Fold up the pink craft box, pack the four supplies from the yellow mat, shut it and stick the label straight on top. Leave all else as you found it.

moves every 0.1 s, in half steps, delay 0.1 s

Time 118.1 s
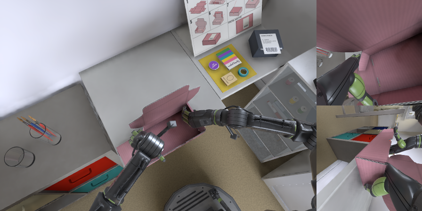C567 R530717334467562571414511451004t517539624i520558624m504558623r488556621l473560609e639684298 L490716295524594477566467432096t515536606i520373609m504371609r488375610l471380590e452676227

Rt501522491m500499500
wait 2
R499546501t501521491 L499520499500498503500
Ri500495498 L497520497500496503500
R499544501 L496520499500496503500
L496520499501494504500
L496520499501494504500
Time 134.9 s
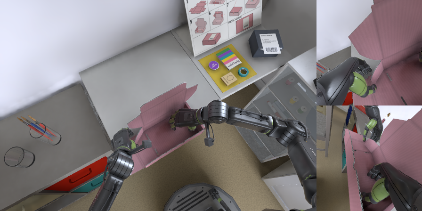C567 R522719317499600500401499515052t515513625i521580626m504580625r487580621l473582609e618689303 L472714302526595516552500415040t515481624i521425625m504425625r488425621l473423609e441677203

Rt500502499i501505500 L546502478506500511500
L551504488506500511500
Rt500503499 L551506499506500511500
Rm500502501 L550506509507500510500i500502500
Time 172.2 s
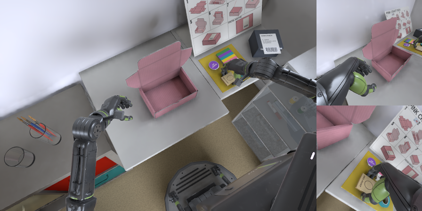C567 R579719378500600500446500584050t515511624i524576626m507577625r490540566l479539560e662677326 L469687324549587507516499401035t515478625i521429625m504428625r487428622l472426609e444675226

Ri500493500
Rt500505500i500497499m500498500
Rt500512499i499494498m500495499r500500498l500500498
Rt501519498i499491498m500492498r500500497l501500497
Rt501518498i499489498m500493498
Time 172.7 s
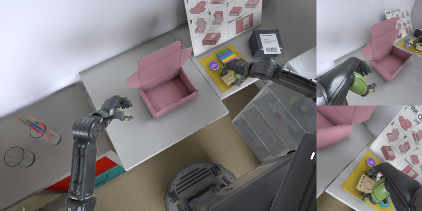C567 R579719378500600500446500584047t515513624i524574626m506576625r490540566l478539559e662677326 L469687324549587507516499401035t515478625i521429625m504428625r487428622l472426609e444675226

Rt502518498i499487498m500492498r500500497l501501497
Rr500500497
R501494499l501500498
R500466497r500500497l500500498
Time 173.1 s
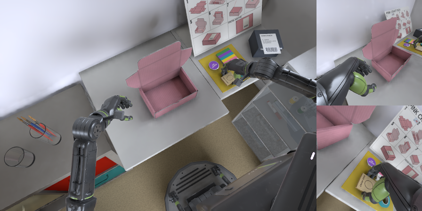C567 R579719378500600500446500584045t515514624i524574626m506575625r490540561l479540555e662677326 L469687324549587507516499401035t515478625i521429625m504428625r487428622l472426609e444675226

R494434497
R469424495r500501497l500500498
R438430490
R406440485500502500500t502518497r500501498l500501498
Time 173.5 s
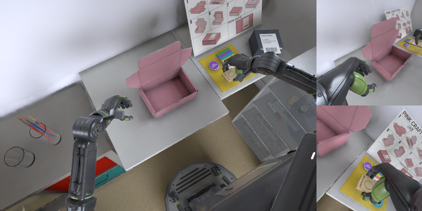C567 R576708378500600500446501584045t515514625i524573626m506574625r490540559l479540554e659675330 L469687324549587507516499401035t515478625i521429625m504428625r487428622l472426609e444675226

R385450481500504500500
R378464471500504500500
R376474458r500501499l500501499
R377488451500502500500
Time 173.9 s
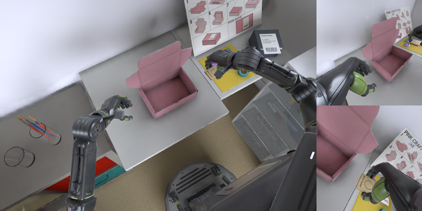C567 R549697372500600499448501586045t515514624i524573626m506574625r490541557l478541552e626682342 L469687324549587507516499401035t515478625i521429625m504428625r487428622l472426609e444675226

R379496447501502501500e376504511
R377500446501502501500r499501499e378498502
R377500446
R380500446
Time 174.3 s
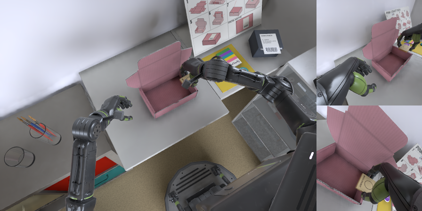C567 R525696362500600499449501586045t515514624i524573626m506574625r490542556l478542551e606682343 L469687324549587507516499401035t515478625i521429625m504428625r487428622l472426609e444675226

R386502448500502500500e395468488
R407514458e425456497
R436530471e453474494
R469550486500500503500e483508489
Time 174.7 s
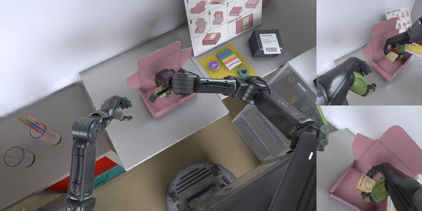C567 R500698351501600499450501587045t515514624i524573626m506574625r489543556l478542551e583676341 L469687324549587507516499401035t515478625i521429625m504428625r487428622l472426609e444674226

R493562499e503526489
R503566500
R503558500t502514498i499491498m500495499
R503546500t501505500i500497500m500498500
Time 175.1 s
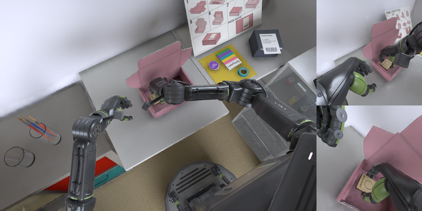C567 R495711350501600499450501587045t515514624i524573626m506574625r489543556l478542551e582680338 L469687324549587507516499401035t515478625i521429625m504428625r487428622l472426609e444675226

R503532500t500499500i500501500m500501500
R503514500t500497500i500503500m500503500
Rt500495500i500505500m500505500
Rt500491500i500514500m500511500r500500503l501499504
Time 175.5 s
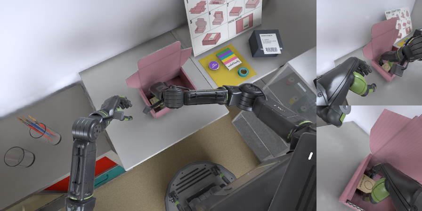C567 R495719350500600499450501587050t515511625i524576626m507576625r489543556l478542551e584684336 L469687324549587507516499401035t515478625i521429625m504428625r487428622l472426609e444675226

Rt500495500i499511500m500509500r500499504l500499503
Rt500499500i499507500r501498507l501498506
Ri500500499r500499504l500500503
Rt500502500r500501504l500500503
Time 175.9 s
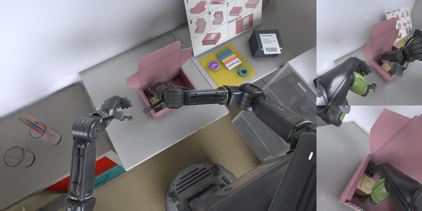C567 R495719350500600499450501587065t515506625i523587626m507586625r490541561l478540556e584684336 L469687324549587507516499401035t515478625i521429625m504428625r487428622l472426609e444675226

Rr500500502l500500502
Rr500500502
R504498501
Rr500499501l501500501
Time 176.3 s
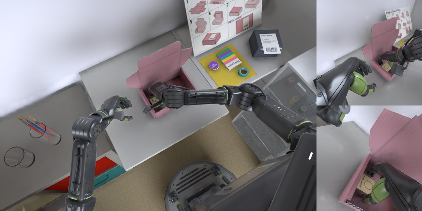C567 R495718350500600499450501587064t515507625i524586625m507586625r490541564l478540558e584684336 L469687324549587507516499401035t515478625i521429625m504428625r487428622l472426609e444675226

R504498499r500499501
hold
Rr500500501l500499501
R503478500
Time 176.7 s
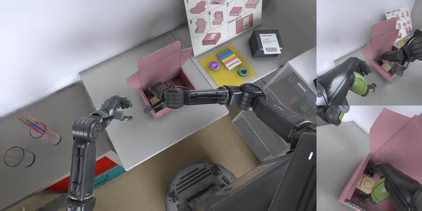C567 R495719350500600499450501587064t515507625i524586625m507586625r490540565l479540559e584684336 L469687324549587507516499401035t515478625i521429625m504428625r487428622l472426609e444675226

R503446500
R501422499
R504418499e485460516
R521430507t500497500i500504500m500504500
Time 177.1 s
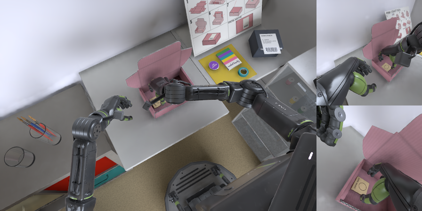C567 R496704350500600499450501587064t515507625i524586625m507586625r490540566l478539560e582678339 L469687324549587507516499401035t515478625i521429625m504428625r487428622l472426609e444675226

R550450520
R580472532t500497500
R603486543
R614494546e606502522
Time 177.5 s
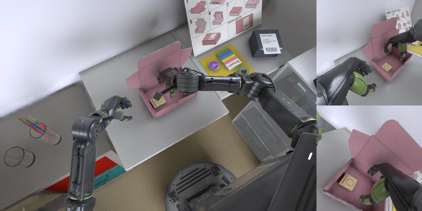C567 R511697357500600500450500587070t515504625i524590625m507590625r490540566l478539560e596677344 L469687324549587507516499401035t515478625i521429625m504428625r487428622l472426609e444675226

R614496546e611496515
R614496546
R614496546
R611498549
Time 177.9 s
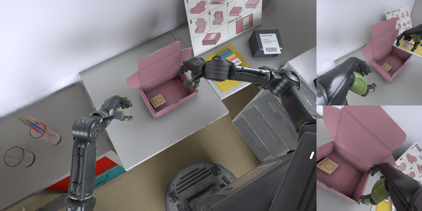C567 R533697366500600500450500587070t515504625i524590625m507590625r490540566l478539560e614676346 L469687324549587507516499401035t515478625i521429625m504428625r487428622l472426609e444674226

R606500555
R592504566
R576508582
R558516587
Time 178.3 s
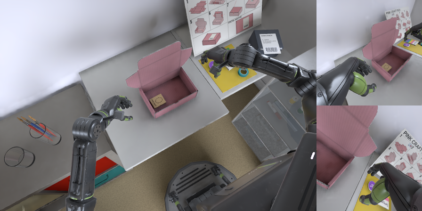C567 R556698383500600499450501587070t515504625i524590625m507590625r490540566l478539560e640672343 L469687324549587507516499401035t515478625i521429625m504428625r487428622l472426609e444674226

R542528580
R526538556
R513548527e504508496
R504542507
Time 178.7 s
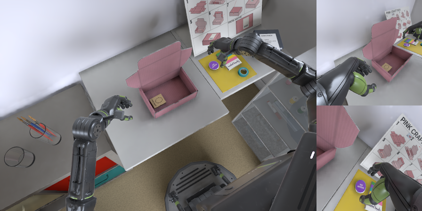C567 R562705396500600499450501587070t515504625i524590625m507590625r490540566l478539560e642672342 L469687324549587507516499401035t515478625i521429625m504428625r487428622l472426609e444674226

hold
R500502497
hold
hold
hold
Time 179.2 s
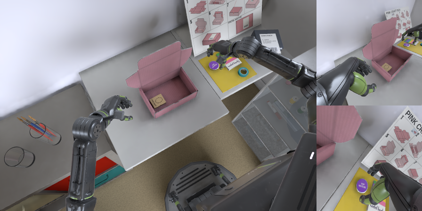C567 R563709396500600499450501587070t515504625i524590625m507590625r490540566l478539560e643674341 L469687324549587507516499401035t515478625i521429625m504428625r487428622l472426609e444675226

hold
R500496497
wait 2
R499498499
hold
R501500499
R501514499
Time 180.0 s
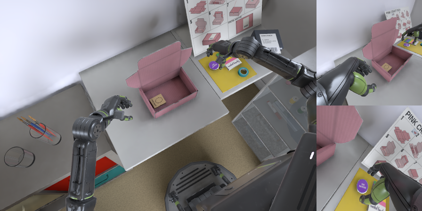C567 R562709396500600500450501587070t515504625i524590625m507590625r490540566l478539560e642674341 L469687324549587507516499401035t515478625i521429625m504428625r487428622l472426609e444675226

R501528499t500504500i500494500m500495500
R501532499
R501528499t500504500i500494500m500495500
R501522499t500504500i500494500m500495500
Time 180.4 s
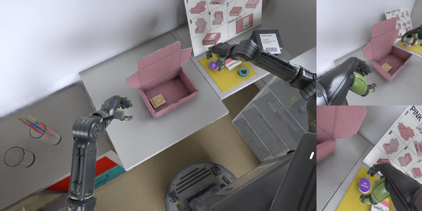C567 R562714396500600499450501587064t515507625i524585625m507586625r490540566l478539560e643676340 L469687324549587507516499401035t515478625i521429625m504428625r487428622l472426609e444675226

R500516497t500504500i500494500m500495500
R500510497i500495500m500495500
R501504499t500504500i500495500m500495500
Rt500504500i500495500m500495500
